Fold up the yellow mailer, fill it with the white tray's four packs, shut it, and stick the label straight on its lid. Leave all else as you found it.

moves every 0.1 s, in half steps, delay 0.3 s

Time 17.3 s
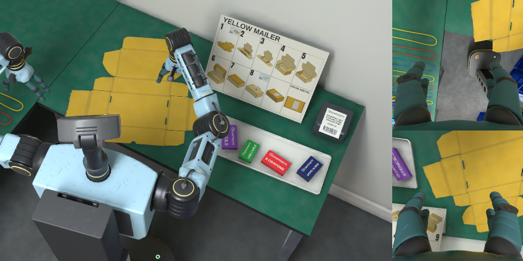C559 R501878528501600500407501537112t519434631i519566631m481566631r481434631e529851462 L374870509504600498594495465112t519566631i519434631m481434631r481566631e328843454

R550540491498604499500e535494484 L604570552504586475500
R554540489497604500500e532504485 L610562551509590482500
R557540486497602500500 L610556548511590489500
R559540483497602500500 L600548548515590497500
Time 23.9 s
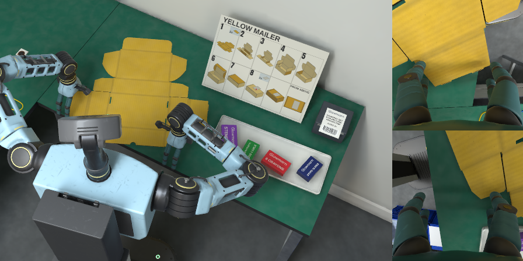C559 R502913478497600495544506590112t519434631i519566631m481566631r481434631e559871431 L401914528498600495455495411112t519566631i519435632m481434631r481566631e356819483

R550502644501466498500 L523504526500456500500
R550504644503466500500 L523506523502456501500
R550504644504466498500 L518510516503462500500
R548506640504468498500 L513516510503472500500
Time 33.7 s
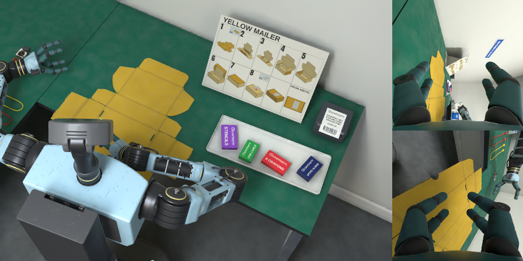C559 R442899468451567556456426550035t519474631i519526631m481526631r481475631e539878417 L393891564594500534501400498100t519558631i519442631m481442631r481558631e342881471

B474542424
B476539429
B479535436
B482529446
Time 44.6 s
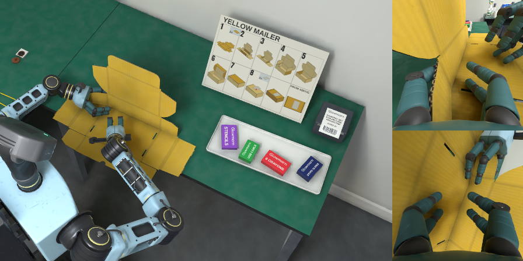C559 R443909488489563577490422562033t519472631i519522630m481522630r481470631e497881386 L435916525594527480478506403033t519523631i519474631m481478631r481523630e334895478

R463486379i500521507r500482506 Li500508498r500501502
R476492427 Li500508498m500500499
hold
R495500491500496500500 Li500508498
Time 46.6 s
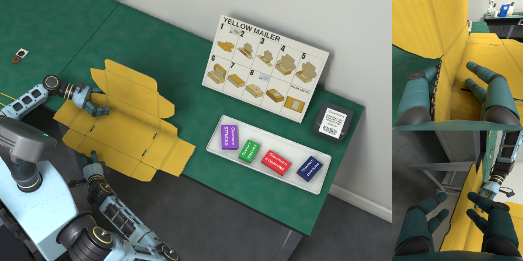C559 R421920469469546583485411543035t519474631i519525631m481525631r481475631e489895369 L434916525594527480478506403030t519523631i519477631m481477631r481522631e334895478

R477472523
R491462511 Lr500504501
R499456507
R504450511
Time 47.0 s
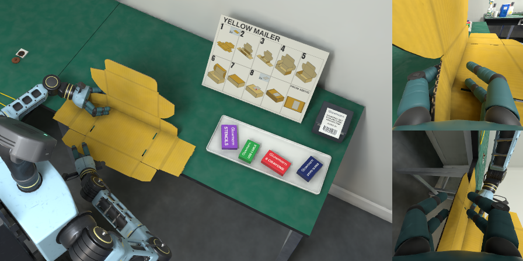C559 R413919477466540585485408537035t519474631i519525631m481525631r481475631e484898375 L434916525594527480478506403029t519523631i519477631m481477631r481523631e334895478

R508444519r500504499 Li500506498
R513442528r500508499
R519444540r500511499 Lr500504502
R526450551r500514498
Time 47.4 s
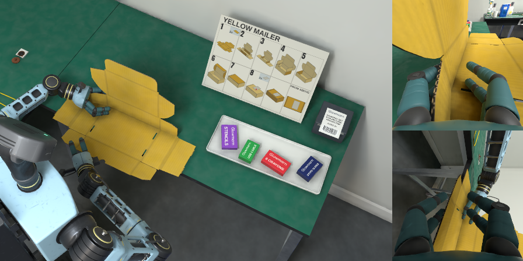C559 R412913478466539585486408536035t519474631i519525631m481525631r481467632e485896378 L435916525594527480478506403029t519523631i519478631m481477631r481523631e334895478

R531460560r500515498 Li500505498
R534472567r500516497 Lr500505502
R534486570r500515497e513464545
R532498566497500498500r500515497
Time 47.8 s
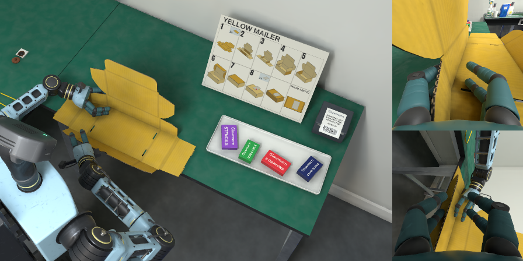C559 R415905483466539585486408537035t519474631i519525631m481525631r481468632e488891384 L435916525594527480478506403030t519523631i519477631m481477631r481522631e334895478

R530508562491500495500r500514497
R526516554487500494500
R521520547487500494500r500505499 Li500505499r500506502
R517520536489500494500r500501501
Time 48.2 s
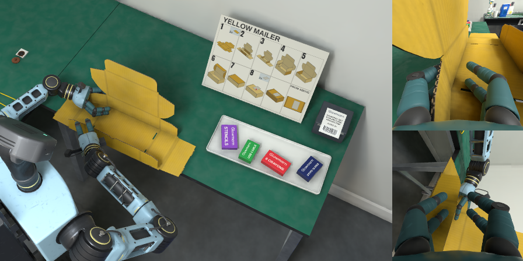C559 R419902492466540585486408537035t519474631i519525631m481525631r481478630e490886391 L435916525594527480478506403030t519523631i519477631m481477631r481522631e334895478

R512518527492500497500r500497502
R511514519494500498500r500494502
R507512513r500492502 Lr500506502
Rr500491503 Li500505499
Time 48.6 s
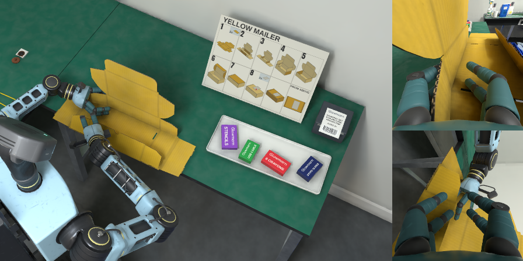C559 R422905499467546582483411543035t519474631i519525631m481525631r481485628e490882396 L435916525594527480478506403030t519523631i519477631m481477631r481522631e334895478

R503506505498500499500r500489503
Rr500487503
Rr500485503 Lr500507502
Rr500483503
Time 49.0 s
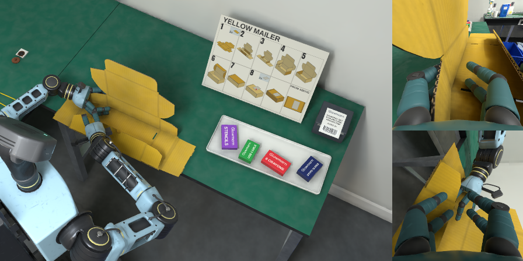C559 R422906500467548581482412544035t519474631i519525631m481525631r481484629e490881397 L435916525594527480478506403030t519523631i519477631m481477631r481522631e334895478

Rr500482503
Rr500481503
Rr500480503
Rr500479503
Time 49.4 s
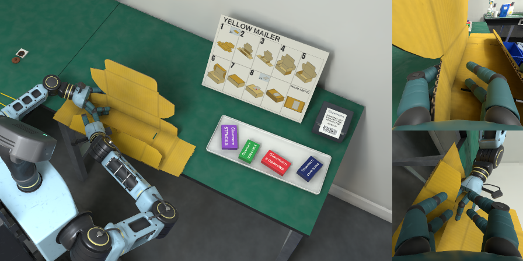C559 R422906500467548581482412544035t519474631i519525631m481525631r481482629e490881397 L434916525594527480478506403030t519523631i519477631m481477631r481523631e334895478

Rr500478503
Rr500476503 Li500505500
Rr500475503
Rr500476503 Lr500508502
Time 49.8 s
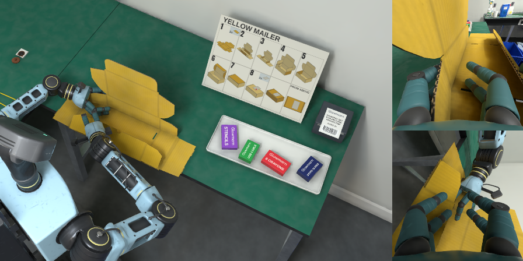C559 R422905500467548581482412544035t519474631i519525631m481525631r481481629e490881397 L434916525594527480478506403030t519523631i519477631m481477631r481523631e334895478

Rr500477502
Rr500476502 Li500504499
hold
Rr500476502 Li500504498
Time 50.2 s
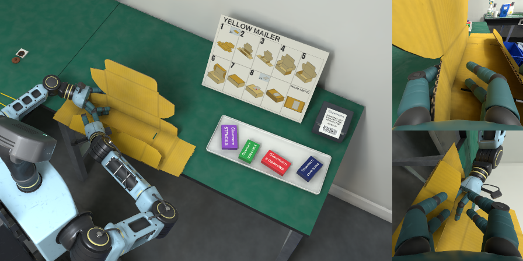C559 R422905500467548581482412544035t519474631i519525631m481525631r481477631e490881397 L434916525594527480478506403030t519523631i519477632m481477631r481523631e334895478

hold
Rr500475502
hold
Rr500475501
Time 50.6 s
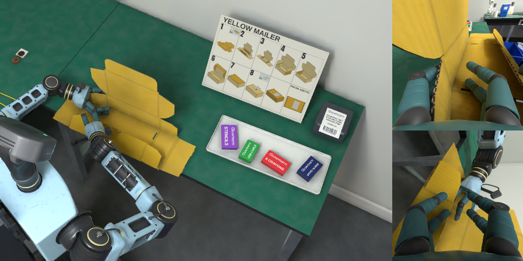C559 R422905500467548581482412544035t519474631i519525631m481525631r481476631e490881397 L434916525594527480478506403030t519523631i519477631m481477631r481523631e334895478

Rr500475501
Rr500474501
hold
Lr500509502
hold
Rr500473501
hold
R504510501 Li500504499
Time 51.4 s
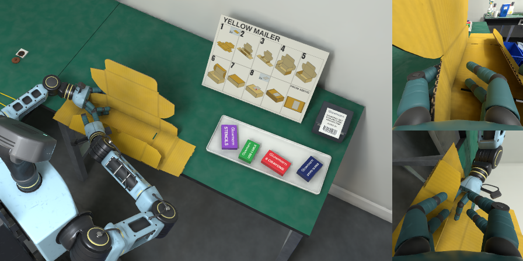C559 R422905500467548581481412544035t519474631i519525631m481525631r481476631e490881397 L434916525594527480478506403030t519523631i519477631m481477631r481523631e334895478

R500500487503502502500r500473500
R494488472508502506500r500472500
R486482456514502508500
R481482450515500510500r500483499
R478490444512500507500r500493500
R475498442r500501500
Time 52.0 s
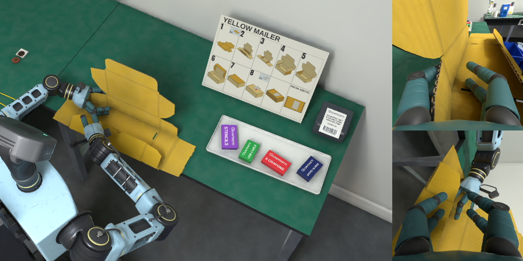C559 R421903497467545583483411541035t519474631i519525631m481525631r481458632e490883394 L435916525594527480478506403030t519523631i519477631m481477631r481523631e334895478

R469510435r500507501
R474522429500500503500r500516500
R514526424487508510500r500519499e517514437
R564528425472516519500r500516499
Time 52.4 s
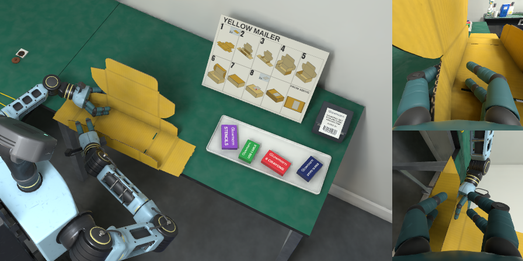C559 R417902488466540585486408537035t519474631i519525631m481525631r481454632e489889387 L435916525594527480478506403030t519523631i519477631m481477631r481523631e334895478

R605524428460522525500
R627524429454524530500
R634524430451526530500
R635524428450526532500
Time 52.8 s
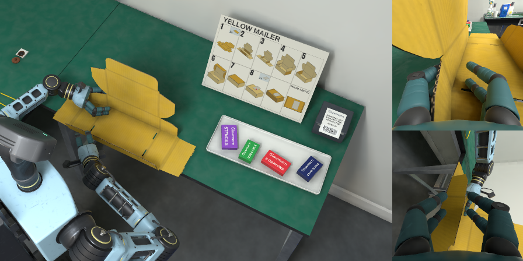C559 R422906476468546583495412546035t519474631i519525631m481525631r481472631e493890376 L435916525594527480478506403030t519523631i519477631m481477631r481523631e334895478

R637524429448528530500
R638522431450528532500
R638522435448528533500 Li500503499
R638518441450528537500e531424428
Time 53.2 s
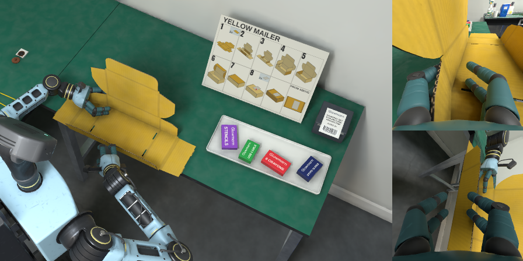C559 R442910465470560574516427566035t519474631i519525631m481526631r481474631e503881362 L435916525594527480478506403030t519523631i519477631m481477631r481523631e334895478

R634510455454530545500e523434442
R629500475460532555500 Li500504499r500508503
R621492491466534560500
R614486501471534563500
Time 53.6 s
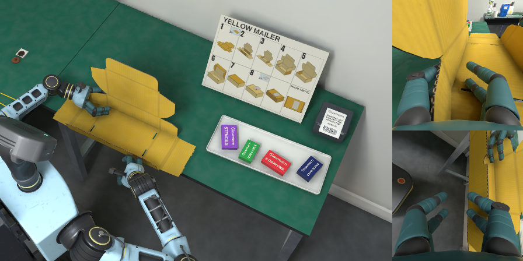C559 R463914455467572561538451578035t519474631i519525631m481526631r481474631e508870350 L435916525594527480478506403030t519523631i519477631m481477631r481523631e334895478

R609486504472534565500
R602486506475532561500
R575490505483524545500
R545492505489514527500 Lr500509502
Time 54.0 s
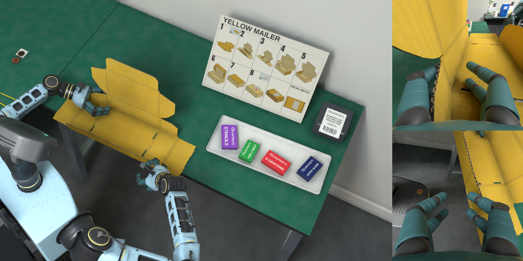C559 R480912453454570555563481576034t519474631i519525631m481526631r481474631e509866347 L434916525594527480478506403031t519523631i519476631m481477631r481523631e334895478

Li500505499
hold
hold
R500502503
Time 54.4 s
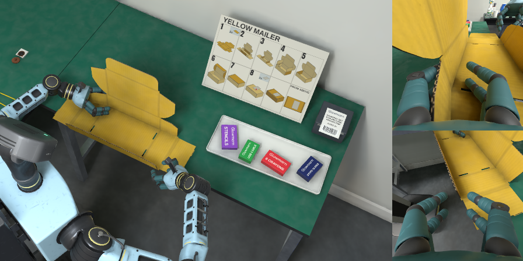C559 R489911453447564555572500570034t519474631i519525631m481526631r481474631e509866348 L434916525594527480478506403031t519523631i519476631m481477631r481523631e334895478

R498504509t500494500i500507500m500506500r500494500
R489516537501496498500t500493500i500508500m500508500r500493500
R483526570501490498500m500507500
R491526599501482498500
R502518614501476498500
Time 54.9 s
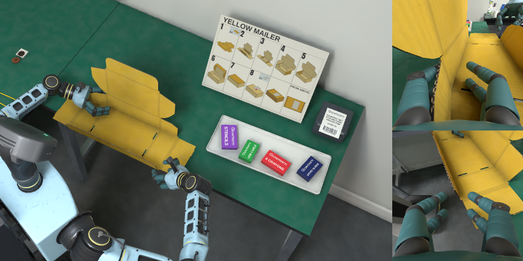C559 R489911454446564555572500570043t519470631i519529631m481529631r481470631e509867349 L434916525594527480478506403030t519523631i519476631m481477631r481523631e334895478

R497510617500468500500t500499500
R481504615498460499500 Li500505499
R451500604498454499500e457488665 Lr500509502
R428500588500450497500e447480654
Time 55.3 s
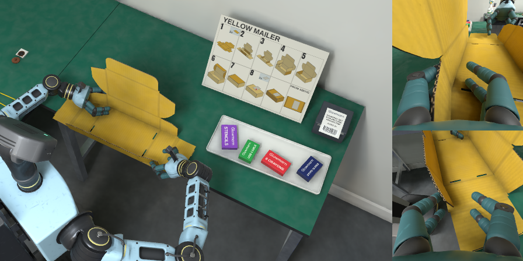C559 R488914469440564549563500577050t519467631i519533631m481533631r481467631e508871368 L434916525594527480478506403030t519523631i519477631m481477631r481523631e334895478

R409500564501448498500 Li500505498r500509501
R398500536501448498500
R397500508501454498500
R405500489500460497500 Li500505499r500508502
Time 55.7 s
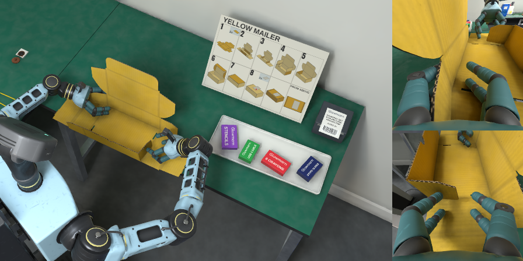C559 R478914484429564529538500592050t519467631i519533631m481533631r481467631e501870392 L435916525594527480478506403030t519523631i519477631m481477631r481524631e334895478

R431500484498472499500t500500501
R467500487500486500500
R530500485500514500500 Lr500507502
R588502482500538500500
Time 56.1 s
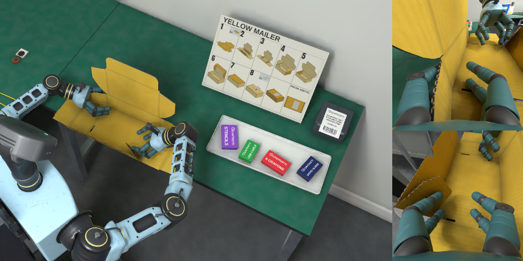C559 R465914483425564516520500598049t519467631i519533631m481533631r481467631e496870400 L435916525594527480478506403030t519523631i519477631m481477631r481524631e334895478

R633500477498558499500e556500409
R658500477497566498500e553494407 Li500504499r500507503
R669498483495570491500t500500499e549482419
R671496497491568485500e535474446 Lr500507503
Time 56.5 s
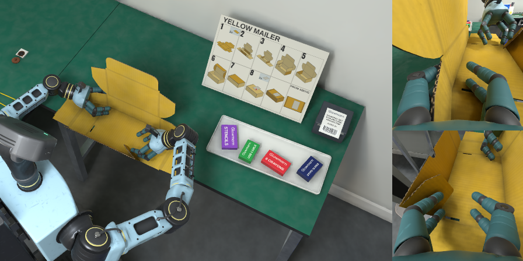C559 R473914481428565525532500595049t519467632i519533631m481533631r481467631e500870393 L435916525594527480478506403030t519523631i519477631m481477631r481524631e334895478

R649494533488558480500e513464503
R612496571488548483500 Lr500507502
R544498590497530495500
R477504584509514507500
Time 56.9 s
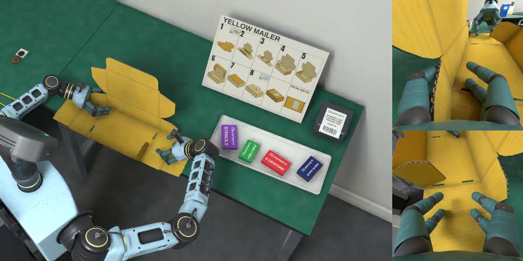C559 R498914480444570545563500578049t519467631i519533631m481533631r481467631e506867383 L435916525594527480478506403030t519523631i519477631m481477631r481523631e334895478

R432506541516502515500
R418506497517496514500
R436504478
hold
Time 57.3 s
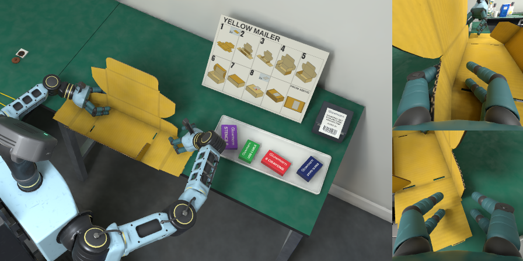C559 R501914492450569552572500570049t519467631i519533631m481533631r481467631e502866393 L435916525594527480478505403030t519523631i519477631m481477631r481524631e334895478

R482502491502498504500
Li500505499
hold
Ri500498500
